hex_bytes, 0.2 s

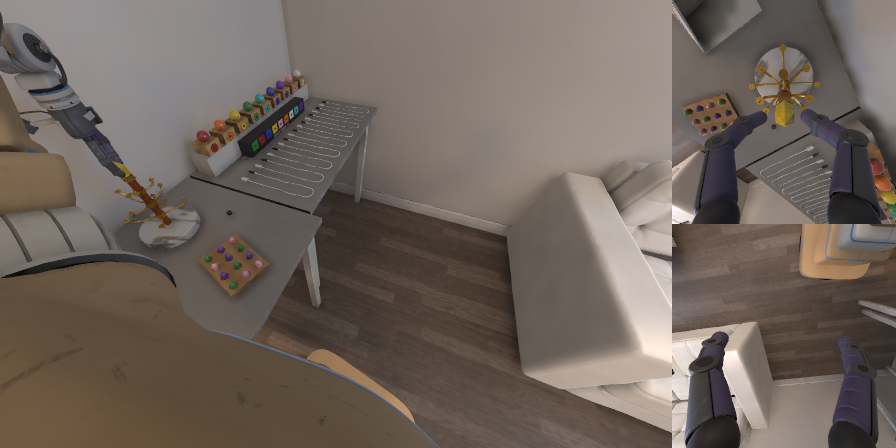R 488 283 -7, 0 100 0, -85 0 53, 126, tips 0 -74 146, 0 74 147. L -542 336 468, 0 100 0, -59 0 81, 39, tips 0 28 146, 0 -28 146. Base. Head 32 50. Camera 585, 0 77 64, 100 0 0

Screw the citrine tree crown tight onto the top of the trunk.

8008008008008008000008008008008008008008007FD869800800800B11800800800800800800800800800800800
